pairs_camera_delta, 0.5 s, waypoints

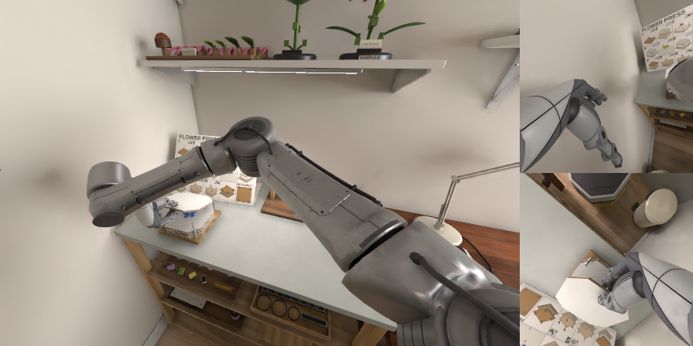R -293 119 629, 24 -5 97, -12 99 9, 2, tips 17 40 134, 25 58 135, 7 58 135, -11 47 60. L -515 19 317, 0 86 50, 45 45 -77, 104, tips 9 10 133, 25 -112 135, 6 -113 135, -11 -113 131. Base. Head -27 30. Camera 558, 0 -86 -51

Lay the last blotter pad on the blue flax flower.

R: position x=-1 y=+35 z=+18 rotation rx=+5.8 ry=+0.6 rz=-1.8 grip=-2 thumb thumb_x=-3 thumb_y=+14 thumb_z=-5 index index_x=-1 index_y=-6 index_z=-2 middle middle_x=+0 middle_y=-3 middle_z=-1 ring ring_x=+1 ring_y=+0 ring_z=+0 | L: position x=+0 y=+0 z=+0 rotation rx=+0.0 ry=+0.0 rz=+0.1 | base forward=+0 left=+0 turn_left=+0.0
